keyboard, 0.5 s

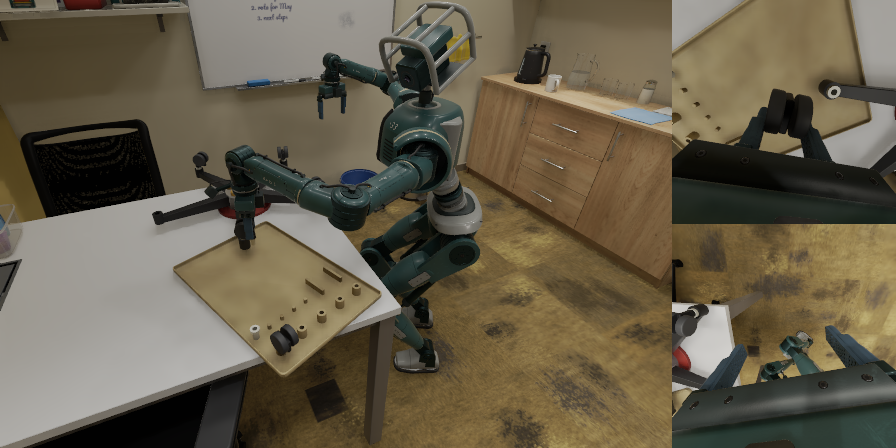R -21 502 1601, -1 100 0, 77 0 63, 110. L -242 585 844, -3 100 0, -11 0 99, 43. Base. Camera 733, 0 56 83, 100 1 0

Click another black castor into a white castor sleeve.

L> a53 f4 w83 e43 j1 x10
